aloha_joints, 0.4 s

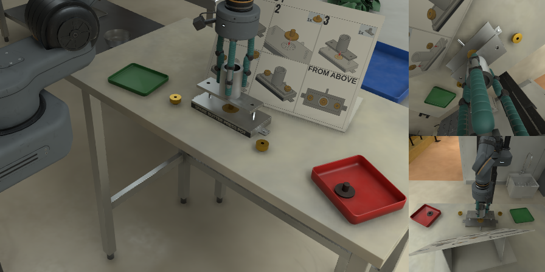R joints -6 19 43 92 -14 54 -28, 610 -81 103, -2 0 -100, 0 -100 0, 54. Torso joints 867. Base. Camera -226 -688 722, 61 50 -61, 66 -75 4
[-0.101, 0.340, 0.748, 1.613, -0.250, 0.934, -0.482, 0.42, 0.867, 0.000, 0.000, 0.000]

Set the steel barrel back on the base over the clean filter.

[-0.097, 0.331, 0.761, 1.580, -0.248, 0.940, -0.481, 0.35, 0.867, 0.000, 0.000, 0.000]
